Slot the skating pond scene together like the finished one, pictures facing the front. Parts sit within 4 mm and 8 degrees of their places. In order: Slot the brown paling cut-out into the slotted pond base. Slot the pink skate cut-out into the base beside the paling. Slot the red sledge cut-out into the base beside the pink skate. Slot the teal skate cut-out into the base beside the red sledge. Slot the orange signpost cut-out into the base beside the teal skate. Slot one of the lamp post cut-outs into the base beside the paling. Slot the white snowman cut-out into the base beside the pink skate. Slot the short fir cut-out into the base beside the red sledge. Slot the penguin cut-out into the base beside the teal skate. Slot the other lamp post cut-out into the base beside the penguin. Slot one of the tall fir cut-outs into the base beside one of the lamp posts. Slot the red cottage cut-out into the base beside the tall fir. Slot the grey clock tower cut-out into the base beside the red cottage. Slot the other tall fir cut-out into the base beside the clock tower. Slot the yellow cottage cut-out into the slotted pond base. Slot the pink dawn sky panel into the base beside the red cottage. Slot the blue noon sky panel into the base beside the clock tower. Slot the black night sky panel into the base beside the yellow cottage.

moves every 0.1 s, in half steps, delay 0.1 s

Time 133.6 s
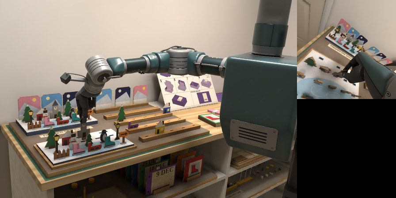C515 R447581496501600500448501585000t515539624i517552626m507545562r490542556l478542551e531528519

hold
R500500500500502500500
R497504500500506500500
R497508500500506500500
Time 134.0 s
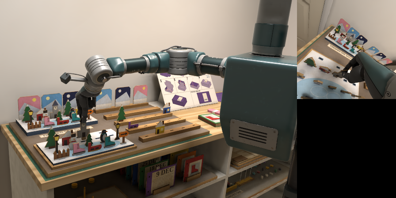C515 R447581496501600500448501586000t516538624i517552626m507545562r490543556l478542551e531528519

R498510499
R500510497
R502510497
R502508497
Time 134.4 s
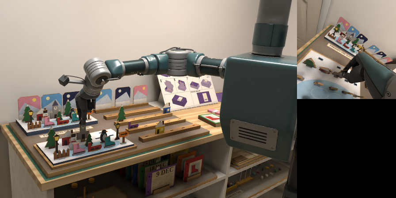C515 R446583496501600500450501587000t516538624i517552626m507545562r490543556l478542551e530529518

hold
R500502497
hold
hold
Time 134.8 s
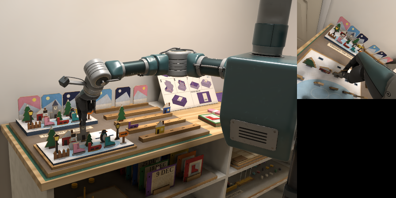C515 R446584496501600500450501587000t516538624i517552626m507545562r490543556l478542551e530529518

R504502495504500501500
R506506492508500503500
R506508489510500507500
R506510489510500507500
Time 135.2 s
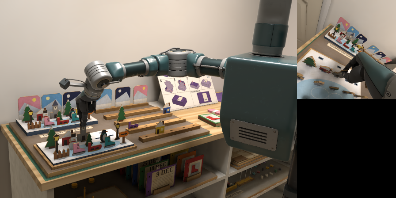C515 R447585496499600503450497587000t516538624i517552626m507545562r490543556l478542551e530529518

R507510490508500506500
R505508494
hold
hold
